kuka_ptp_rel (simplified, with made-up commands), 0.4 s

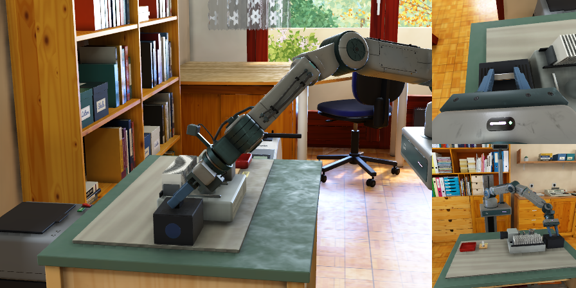R joints -28 71 18 53 -76 41 -91, 777 376 838, 70 -8 -71, -12 -99 0, 43. Torso joints 511. Camera 578 1829 1317, 7 -97 -23, -100 -7 -1

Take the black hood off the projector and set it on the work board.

PTP_REL {A1 -0.06, A2 0.05, A3 0.07, A4 -0.20, A5 0.14, A6 0.33, A7 -0.16}
GRIP(65.0)
